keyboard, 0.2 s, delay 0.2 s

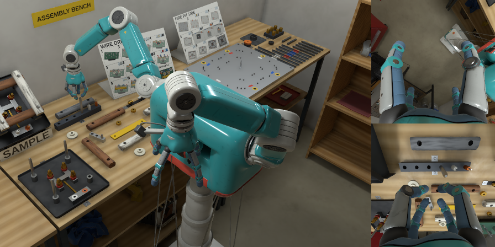R -445 1074 1551, 1 100 0, 100 -1 2, 29, tips 0 -21 123, 21 0 123, 0 21 123, -21 0 123. L 21 664 680, 0 100 0, -73 0 68, 126, tips 0 73 123, 73 0 123, 0 -73 123, -73 0 123. Base. Camera 1240, 4 62 79, 100 -6 0

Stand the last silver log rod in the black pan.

R> w6 j1
